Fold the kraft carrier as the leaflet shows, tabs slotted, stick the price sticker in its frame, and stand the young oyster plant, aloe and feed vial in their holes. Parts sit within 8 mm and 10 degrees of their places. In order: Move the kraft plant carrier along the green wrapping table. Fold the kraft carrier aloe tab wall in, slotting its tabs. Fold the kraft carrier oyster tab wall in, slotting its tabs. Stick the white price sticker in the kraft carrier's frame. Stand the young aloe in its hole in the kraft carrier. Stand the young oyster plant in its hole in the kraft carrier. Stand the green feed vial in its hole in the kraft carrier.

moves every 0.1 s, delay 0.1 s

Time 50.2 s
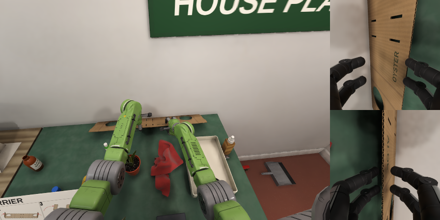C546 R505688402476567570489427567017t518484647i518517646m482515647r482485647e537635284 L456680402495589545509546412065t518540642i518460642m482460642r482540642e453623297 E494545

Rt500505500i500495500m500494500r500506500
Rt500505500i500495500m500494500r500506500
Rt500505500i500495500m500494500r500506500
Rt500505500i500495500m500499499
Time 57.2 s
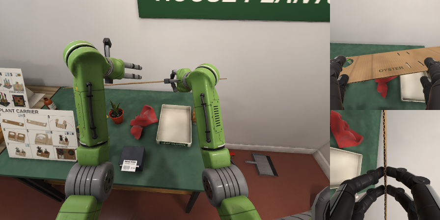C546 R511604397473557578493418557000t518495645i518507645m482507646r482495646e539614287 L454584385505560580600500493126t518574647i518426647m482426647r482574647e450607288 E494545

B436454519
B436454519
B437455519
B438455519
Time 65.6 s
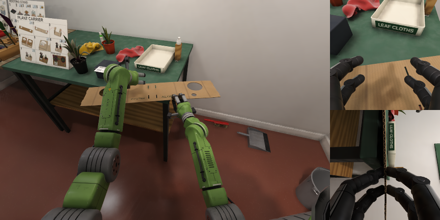C546 R513636404472507596499400507000t518495645i518507645m482507646r482495646e543640268 L457619423505558581600500493081t518551647i518454647m482454647r482546647e451610301 E494545

hold
L500500499
R500500498 L500499499
Rt500523486i500465476m500463474r500536475 L500501499
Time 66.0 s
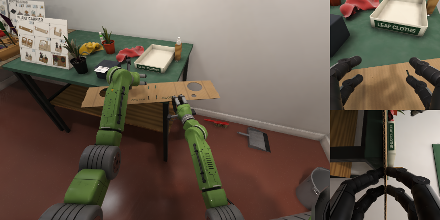C546 R513638404472505596499400505000t518495645i518507645m482507646r482495646e543641268 L457621426505557582600500493080t518548646i518452647m482452647r482547647e451610302 E494545

Rt500508496i500487494m500486494r500514494 L500508499
Rt500499500i500500501m500500501r500500501 L500516498
Rt500499500i500501500m500501500r500499500 L500520498
Rt500499499i500501499m500501499r500499499 L501518498
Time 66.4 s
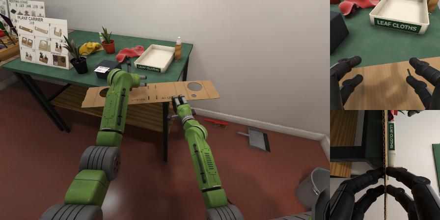C546 R513638404473506596498400505000t518493646i518508646m482508647r482494647e543641267 L457625426505557582600500493080t518548646i518452647m482452647r482547647e451612301 E494545

Rt500499500i500502499m500501499r500499499 L501514499
Rt500495500i500505500m500506499r500494499 L500510499
Rt500486500i500513500m500513499r500486499 L499507499
R500499498t500482501i500517501m500516500r500482500 L499507498
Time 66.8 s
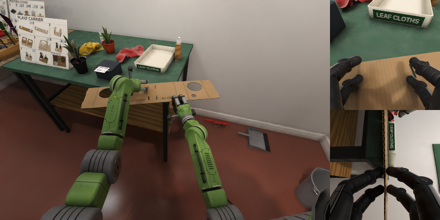C546 R513638404472506596498400505004t518491646i518511646m482510647r482491647e543641267 L458631426505557582600500493080t518548646i518452647m482452647r482547647e451614300 E494545

R502499489t500487501i500512501r500486500
R506500481499500502500r500493500
R512500478497501510500t500499500r500498500
R517499482495502521500 L500507499
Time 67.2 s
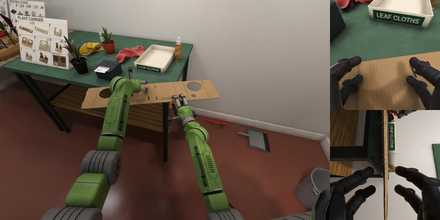C546 R514638400472506596499400506035t518474647i518525647m482525647r482474646e543642264 L458631427505556583600500493080t518548646i518452647m482452647r482548647e451615300 E494545

R520500489493503530500
R522499497492504535500 Lr500501500
R521499501492504537500 Lm500499500
R521501502491504538500
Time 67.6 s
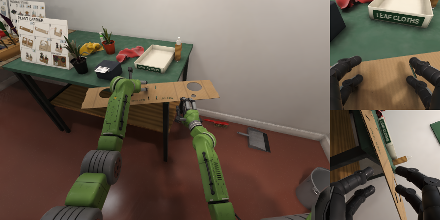C546 R522638396474505596537408514035t518474647i518526647m482526647r482474646e545642259 L458631427505556583600500493080t518548646i518452647m482452647r482548647e451615301 E494545

R522501501491504538500
R522500501492504537500
R522500501492504537500
R521500502492504538500
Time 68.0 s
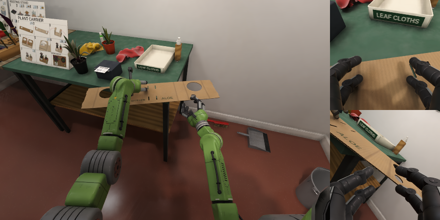C546 R531638396477504597579443521035t518474647i518526647m482526647r482474646e546641258 L458631427505556582600500493080t518548646i518452647m482452647r482548646e451614301 E494545

R521499501493504538500
R522499501493504538500
R522500501493503538500
R521500501494503538500 Lr500502500
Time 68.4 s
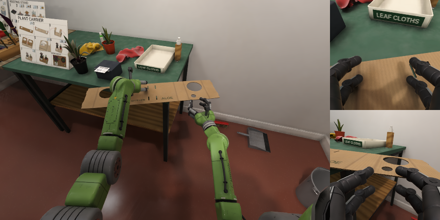C546 R541638397480503598598494520035t518474647i518526647m482526647r482474646e547639259 L458631427505556582600500493080t518548646i518452647m482452647r482548646e451614301 E494545

R521500501494503537500
R521500501494503538500
R521500502494503538500 Lm500499500
R522500502494503538500
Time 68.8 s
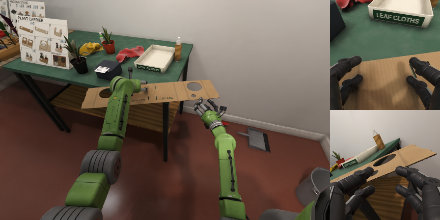C546 R549638398483502598587548514035t518474647i518526647m482526647r482474646e548638260 L458631427505556582600500493080t518548646i518452647m482452647r482548646e451614301 E494545

R521500501495503538500
R521500501495503538500
R521500501495503538500
R521499502496502537500
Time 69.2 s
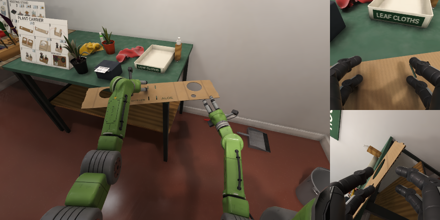C546 R559638398486501599549587506035t518474647i518526647m482526647r482474646e549635261 L458631427505556582600500493080t518548646i518452647m482452646r482548646e451614301 E494545

R518500504496502532500
R514499506497502526500
R507499505498502515500
Lr500503500
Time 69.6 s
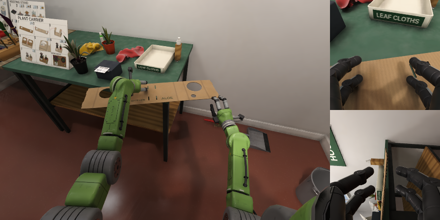C546 R566638400488500599505600500035t518474647i518526647m482526647r482474646e551632264 L458631427505556582600500493080t518548646i518452647m482452646r482548646e451614300 E494545

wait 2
Lr500503501
hold
R499499499
hold
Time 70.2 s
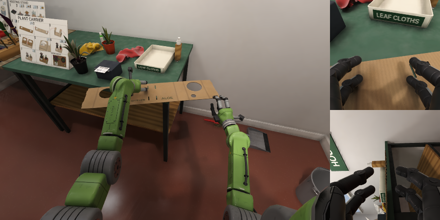C546 R567638401489500599500600500035t518474647i518526647m482526647r482474646e551632265 L458631427506556582600500493080t518548646i518452647m482452646r482548647e451614301 E494545

hold
R500499500 Lm500498500
hold
R500499501t500503500i500497500m500497500r500502500 Lr500504500
R499500505500499500500t500505500i500495500m500495500r500505500 L499509498
R498500510i500495500m500495500 L499510499
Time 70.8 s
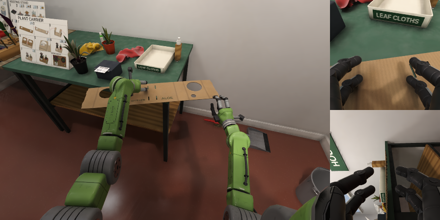C546 R567638401489500599500600500035t518475647i518525647m482526647r482474646e551632265 L458631427506556582600500493080t518548646i518452647m482452646r482547647e450614301 E494545

R498500514t500505500i500495500m500495500r500504500
R498500515500499500500t500505500i500495500m500495500r500504500
R499500514t500505500i500495500m500495500r500504500 Lm500498501
R499500512500499500500t500505500i500495500m500495500r500504500
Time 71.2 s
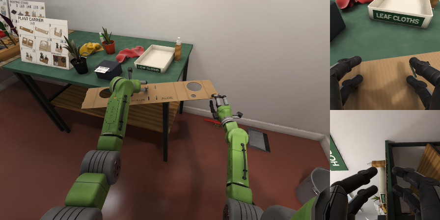C546 R566638406488500599500600500022t518481647i518519647m482520647r482479646e552631270 L458631427506556583600500493080t518548646i518452647m482452646r482548647e450615301 E494545

R499499508t500505500i500495500m500495500r500504500
R499500503500500500500t500505500i500495500m500495500r500504500 Lr500504499
Rt500505500i500495500m500495500r500504500
Rt500505500i500495500m500495500r500504500 Lm500497500
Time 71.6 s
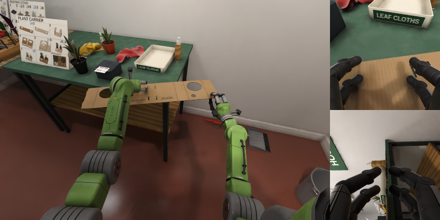C546 R566638409487500599500600500010t518487646i518513647m482514647r482484646e553631274 L457631427505556583600500494080t518548646i518452647m482453647r482548647e450615301 E494545

Rt500505500i500495500m500494500r500504500 Lr500503500
Rt500505500i500494500m500494500r500505500
Rt500502500i500494500m500494500r500505500
Rt500500499i500499499m500500499r500505500 Lm500497500
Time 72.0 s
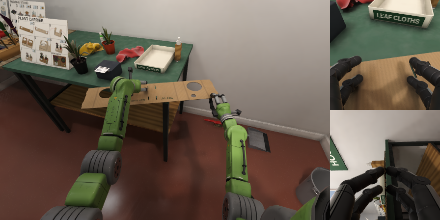C546 R566638409487500599500600500001t518492647i518509647m482509647r482489646e553631273 L457631427505556583600500494080t518548646i518452647m482452647r482548646e451615301 E494545

Rt500500499i500500499r500505500 L500510498498500500500
Rt500508497i500488495m500489495r500508497
Rt500521489i500469483m500469483r500525485 Lm500497500r500503501
Rt500531480i500456467m500456467r500538470 Lm500497500
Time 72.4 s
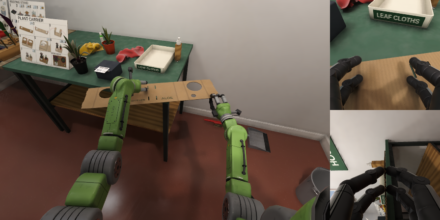C546 R566638409487500599500600500000t518492647i518508647m482509647r482493647e553631273 L458631427505556583600500494080t518548646i518452647m482452647r482548646e451614301 E494545

R499499500500500499500t500534476i500454462m500454462r500542465
R499498500501500492500m500455463
R499495500502500485500
R498494500503500481500m500456464 L499510499r500504500
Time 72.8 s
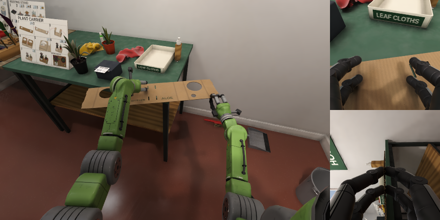C546 R566638409487500599504600501000t518494646i518506647m482505646r482493646e553631273 L458631427505556583600500493080t518548646i518452647m482452647r482547647e451615301 E494545

R498493500503500480500
R497493499502500480500
R497492499502500480500 Lr500505500
R496492500503500479500
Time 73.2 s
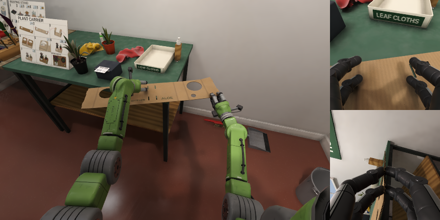C546 R565635410488500599531595504000t519494646i518506647m482505646r482493646e553632273 L458631427505556582600500494080t518548646i518452647m482452647r482548647e450614301 E494545

R496493500503499479500
R496492499503499480500
R495492499502500480500 Lm500498500
R495492499503500480500
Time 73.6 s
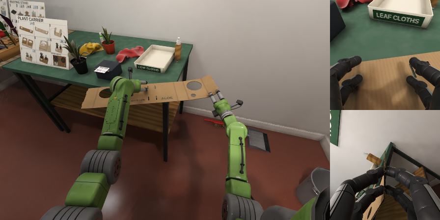C546 R564632409487500599556582508000t519494646i518506647m482505646r482493646e552632273 L458631427505556582600500494080t518548646i518452647m482452647r482548646e450614301 E494545

R494492499503500479500
R494492499503500479500
R494492499502500480500
R493493499502500480500
